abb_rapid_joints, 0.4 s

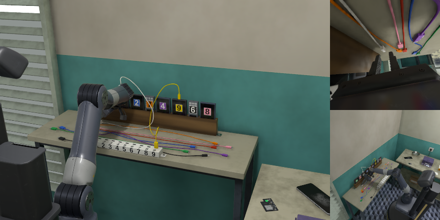R joints -6 43 59 48 65 87, 653 211 898, 22 70 -69, -98 17 -13, 25. Torso joints 305. Base. Camera -868 -686 1639, 87 32 -38, 34 -94 -2
MoveAbsJ [-5.8,42.5,59.1,47.6,65.3,87.0], vmax, fine, tool0;
g_MoveTo 25.0;
Set_torso [305.2];
Set_base [0.0,0.0,0.0];

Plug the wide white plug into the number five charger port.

MoveAbsJ [-7.5,42.1,63.3,51.3,56.4,95.9], vmax, fine, tool0;
